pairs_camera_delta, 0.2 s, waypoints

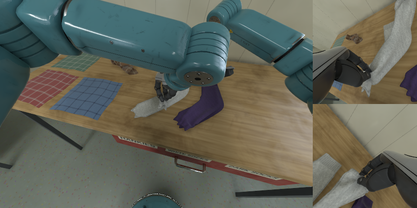R 190 -217 547, 0 64 77, 9 -77 64, 0, tips 18 44 123, 22 58 126, 3 51 123. L 33 -19 382, 0 65 76, 47 67 -57, 0, tips 17 -49 121, 22 -58 126, 3 -51 123. Base. Head 0 50. Camera 1210, 0 -64 -77

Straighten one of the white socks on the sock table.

R: position x=-1 y=+9 z=+8 rotation rx=-0.1 ry=+0.0 rz=+0.1 thumb thumb_x=+2 thumb_y=+32 thumb_z=-18 index index_x=-3 index_y=-27 index_z=-13 middle middle_x=+1 middle_y=-7 middle_z=-4 | L: position x=-1 y=+9 z=+7 thumb thumb_x=+4 thumb_y=-26 thumb_z=-16 index index_x=-4 index_y=+28 index_z=-14 middle middle_x=+2 middle_y=+7 middle_z=-4 | base forward=+0 left=+0 turn_left=+0.0
